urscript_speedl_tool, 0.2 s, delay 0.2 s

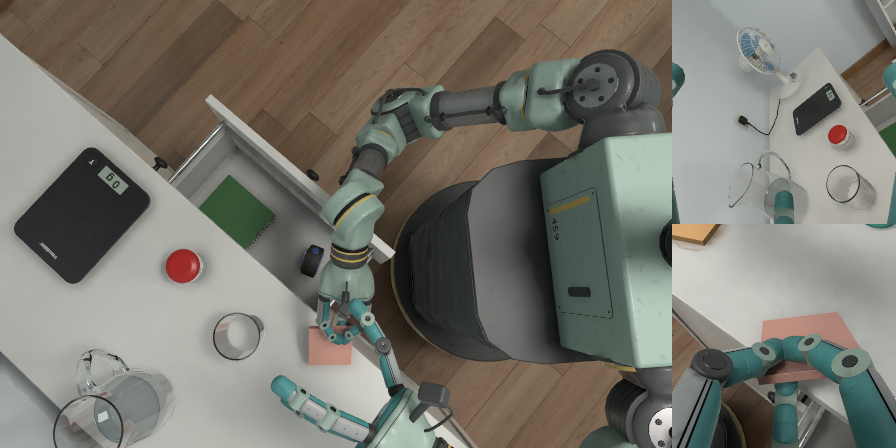R -2 885 -84, -8 54 -84, -84 42 34, 3, tips 0 -6 146, 6 2 145, -12 9 145. L -34 575 -87, -78 15 61, 63 26 73, 142, tips 0 82 147, 71 -41 147, -71 -41 147. Camera 1182, -1 99 12, 100 1 0

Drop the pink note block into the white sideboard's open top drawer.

speedl(in_tool([0.047, 0.142, -0.145, -0.64, 0.04, 0.32]), a=5) # right
rq_move(226) # right
set_thumb([0.000, 0.000, 0.000]) # right
set_index([0.000, 0.000, 0.000]) # right
set_middle([0.000, 0.000, 0.000]) # right
speedl(in_tool([0.001, 0.001, 0.001, 0.00, 0.00, 0.00]), a=5) # left
rq_move(0) # left
set_thumb([0.000, 0.000, 0.000]) # left
set_index([0.000, 0.000, 0.000]) # left
set_middle([0.000, 0.000, 0.000]) # left
